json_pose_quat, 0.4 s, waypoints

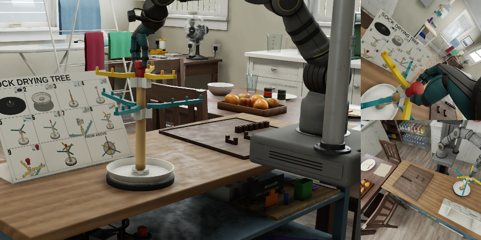R 396 389 330, 0 0 -100, 95 -32 0, 30, tips 10 17 104, 19 58 106, 4 59 106. Base. Camera -714 1361 495, 68 -70 -21, -71 -70 2
{"arm": {"position": [0.396, 0.389, 0.330], "rotation": [0.001, -0.813, -0.582, 0.001], "gripper": 0.030, "thumb": [0.010, 0.017, 0.104], "index": [0.019, 0.058, 0.106], "middle": [0.004, 0.059, 0.106]}, "base": [0.000, 0.000, 0.000]}

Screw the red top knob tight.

{"arm": {"position": [0.395, 0.389, 0.330], "rotation": [0.000, -0.706, -0.708, 0.000], "gripper": 0.043, "thumb": [0.011, 0.009, 0.103], "index": [0.019, 0.068, 0.105], "middle": [0.003, 0.069, 0.105]}}
